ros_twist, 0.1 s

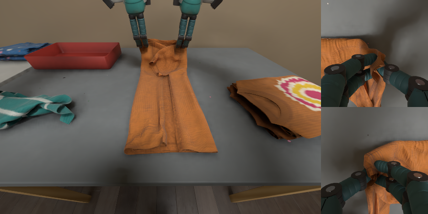R 628 -75 901, 25 6 -97, -97 1 -25, 0, tips 0 -9 145, 12 7 145, -12 5 146. L 626 62 902, 23 -6 -97, 97 3 23, 0, tips 0 10 145, 12 -4 146, -12 -3 146. Base. Head 0 45. Camera 188 0 1012, 71 0 -71, 0 -100 0

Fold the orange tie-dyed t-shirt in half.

right_twist: {linear: {x: 0.000, y: 0.000, z: 0.000}, angular: {x: 0.00, y: 0.00, z: 0.00}}
right_gripper: {position: 0.000}
right_thumb: {thumb_x: 0.000, thumb_y: 0.000, thumb_z: 0.000}
right_index: {index_x: 0.000, index_y: 0.000, index_z: 0.000}
right_middle: {middle_x: 0.000, middle_y: 0.000, middle_z: 0.000}
left_twist: {linear: {x: 0.002, y: -0.001, z: 0.007}, angular: {x: 0.00, y: 0.00, z: 0.00}}
left_gripper: {position: 0.000}
left_thumb: {thumb_x: 0.000, thumb_y: 0.000, thumb_z: 0.000}
left_index: {index_x: 0.000, index_y: 0.000, index_z: 0.000}
left_middle: {middle_x: 0.000, middle_y: 0.000, middle_z: 0.000}
cmd_vel: {linear: {x: 0.000, y: 0.000}, angular: {z: 0.00}}
head: {pan: 0.00, tilt: 0.00}
